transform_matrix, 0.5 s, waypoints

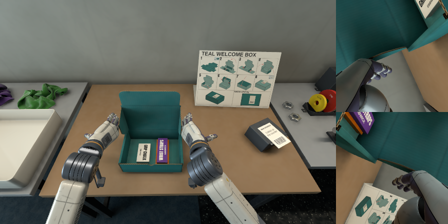R 508 -82 161, 76 -52 -39, 55 84 -5, 96, tips 15 -12 123, 21 106 124, 4 106 125, -13 107 121, -28 104 102. L 471 304 160, 65 65 -39, -70 72 5, 96, tips 15 12 123, 21 -106 124, 4 -106 126, -13 -107 122, -27 -101 104. Base. Head 6 48. Camera 128 8 670, 66 7 -74, 10 -99 0
right matrix: -0.355 0.545 0.759 0.508 0.174 0.837 -0.520 -0.082 -0.919 -0.053 -0.392 0.161; gripper: 0.096; thumb: 0.015 -0.012 0.123; index: 0.021 0.106 0.124; middle: 0.004 0.106 0.125; ring: -0.013 0.107 0.121; little: -0.028 0.104 0.102
left matrix: -0.314 -0.696 0.646 0.471 -0.240 0.717 0.655 0.304 -0.919 0.051 -0.392 0.160; gripper: 0.096; thumb: 0.015 0.012 0.123; index: 0.021 -0.106 0.124; middle: 0.004 -0.106 0.126; ring: -0.013 -0.107 0.122; little: -0.027 -0.101 0.104
base: 0.000 0.000 0.000
head: 0.103 0.839

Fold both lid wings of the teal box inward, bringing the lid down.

right matrix: -0.355 0.207 0.912 0.540 0.080 0.978 -0.191 -0.074 -0.932 0.005 -0.363 0.158; index: 0.022 0.106 0.124; ring: -0.012 0.107 0.121; little: -0.028 0.104 0.103
left matrix: -0.326 -0.387 0.862 0.504 -0.145 0.922 0.359 0.302 -0.934 -0.008 -0.357 0.157; index: 0.021 -0.105 0.125; middle: 0.004 -0.107 0.125; ring: -0.012 -0.106 0.122; little: -0.029 -0.104 0.102
